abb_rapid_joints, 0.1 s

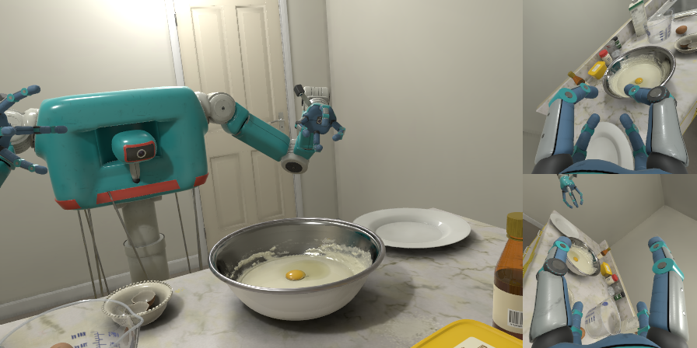R joints 26 34 12 133 -95 67 -105, 412 -179 352, 48 87 -7, 88 -47 10, 126, tips 0 -73 123, 72 0 123, 0 72 123, -72 0 123. L joints 1 50 31 128 -102 66 -84, 437 400 264, 83 -44 -35, -38 -90 22, 52, tips 0 35 123, 30 0 122, 0 -30 122, -30 0 122. Torso joints 527. Camera 1242 -89 393, -90 37 -22, 39 91 -10
T_ROB_R: MoveAbsJ [25.8,33.8,11.9,133.2,-94.7,67.0,-104.7], vmax, fine, tool0;
T_ROB_R: g_MoveTo 126.1;
T_ROB_R: Set_thumb [0.0,-72.5,123.2];
T_ROB_R: Set_index [72.4,0.0,123.3];
T_ROB_R: Set_middle [0.0,72.3,123.3];
T_ROB_R: Set_ring [-72.4,0.0,123.3];
T_ROB_L: MoveAbsJ [0.8,49.5,30.5,127.6,-101.8,66.4,-84.5], vmax, fine, tool0;
T_ROB_L: g_MoveTo 52.0;
T_ROB_L: Set_thumb [0.0,35.1,123.0];
T_ROB_L: Set_index [30.3,0.0,122.5];
T_ROB_L: Set_middle [0.0,-30.3,122.5];
T_ROB_L: Set_ring [-30.3,0.0,122.5];
Set_torso [527.1];

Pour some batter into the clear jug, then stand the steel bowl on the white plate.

T_ROB_R: MoveAbsJ [25.6,33.7,11.8,133.2,-94.7,67.0,-104.8], vmax, fine, tool0;
T_ROB_L: MoveAbsJ [3.2,49.1,24.5,130.0,-110.5,69.0,-70.9], vmax, fine, tool0;
T_ROB_L: g_MoveTo 55.0;
T_ROB_L: Set_thumb [0.0,34.4,122.6];
T_ROB_L: Set_index [34.3,0.0,122.9];
T_ROB_L: Set_middle [0.0,-34.3,122.9];
T_ROB_L: Set_ring [-34.3,0.0,122.9];
Set_torso [528.1];
